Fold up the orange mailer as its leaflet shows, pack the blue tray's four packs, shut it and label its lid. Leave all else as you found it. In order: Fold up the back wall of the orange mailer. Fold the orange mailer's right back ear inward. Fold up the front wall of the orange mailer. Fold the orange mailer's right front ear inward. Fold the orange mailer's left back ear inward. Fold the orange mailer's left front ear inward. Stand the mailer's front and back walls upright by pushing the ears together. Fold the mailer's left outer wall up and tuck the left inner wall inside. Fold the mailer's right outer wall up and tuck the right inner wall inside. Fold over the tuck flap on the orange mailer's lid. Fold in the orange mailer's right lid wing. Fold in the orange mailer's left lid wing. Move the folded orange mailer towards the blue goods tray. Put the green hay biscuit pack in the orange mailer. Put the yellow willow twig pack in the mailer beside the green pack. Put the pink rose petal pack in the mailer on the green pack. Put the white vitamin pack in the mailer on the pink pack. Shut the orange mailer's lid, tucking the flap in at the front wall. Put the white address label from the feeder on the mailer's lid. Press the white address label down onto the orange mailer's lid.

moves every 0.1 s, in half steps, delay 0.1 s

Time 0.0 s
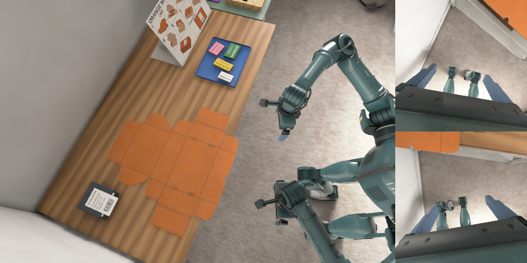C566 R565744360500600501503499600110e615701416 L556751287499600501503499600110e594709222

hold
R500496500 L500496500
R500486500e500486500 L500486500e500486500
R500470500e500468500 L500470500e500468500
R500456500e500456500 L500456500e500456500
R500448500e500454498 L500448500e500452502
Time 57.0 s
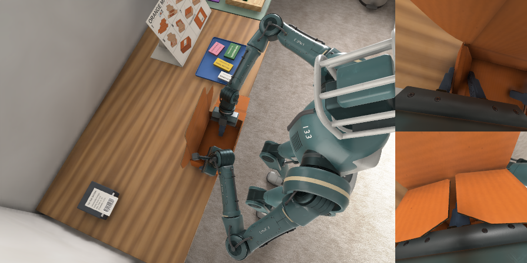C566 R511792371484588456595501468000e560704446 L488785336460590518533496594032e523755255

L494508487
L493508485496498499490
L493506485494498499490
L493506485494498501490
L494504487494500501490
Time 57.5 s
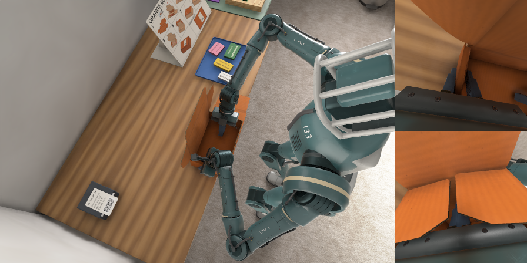C566 R511792371484588456595501468000e559704446 L488786335460590517533497594020e523755253

L494504491494500499490
L495502493494498499491
L495500495496498501493
L497502496498500500494
L498502498498500500495
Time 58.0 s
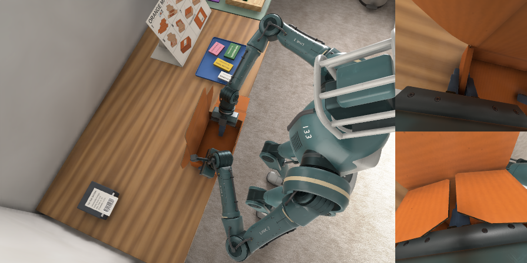C566 R511792371484588456595501468000e560704446 L487785333460590515532498595010e523754253

L498502500498500500495
L498502500500500500495
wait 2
L492508503500500500508
L487514504
L487524504
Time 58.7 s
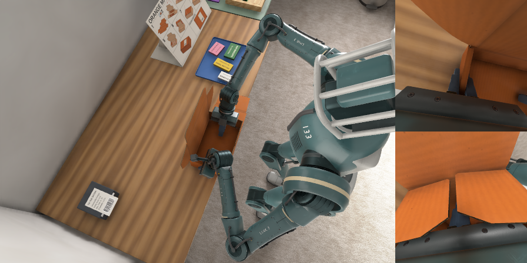C566 R511792371484588456595501468000e559704446 L486786334459590515533499594010e523754253

L491528504
L494530501500500498500
L496532501
L496532501
hold
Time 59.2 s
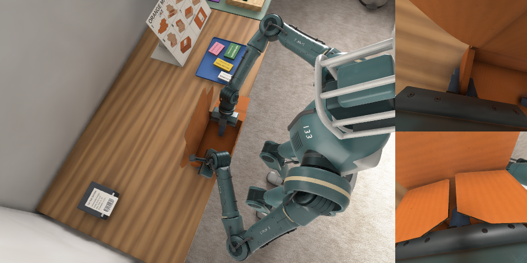C566 R511792371484588456595501468000e559704446 L485788334460590516533499594010e523755254

hold
R502496500 L494514501500500502490
R504476499496502501500e510480508 L496502501
R517436495483502507500e539474536 L498498500
R535406492468500512510e572490562 L504498499
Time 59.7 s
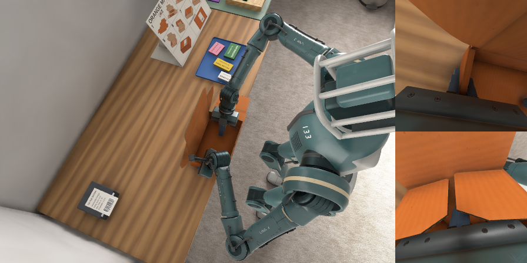C566 R511790371484588455595500467000e560703447 L485788334460591515534499594009e523755254

R538410509456496516507e601528577 L508498499
R530430533451492519509e624568577 L510498498
R522454557449488521500e631594562 L508498497
R519472574452486525500 L508498499
R527488584455492532500 L509500496
